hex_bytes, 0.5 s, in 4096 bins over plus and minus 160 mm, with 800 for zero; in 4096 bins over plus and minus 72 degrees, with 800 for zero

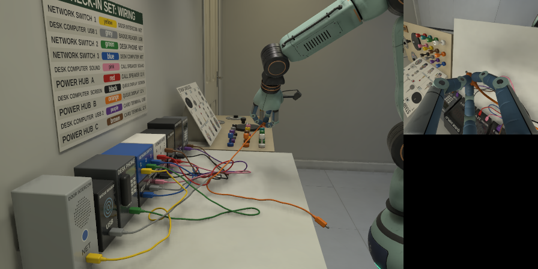R 213 208 1094, 2 82 57, -49 51 -71, 5, tips 0 -7 144, 12 4 146, -12 4 145. Base. Camera 381, 0 22 98, 100 1 0

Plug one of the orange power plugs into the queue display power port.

4FE609BA381B609500FFF8007F280280A80580D800800800800800800
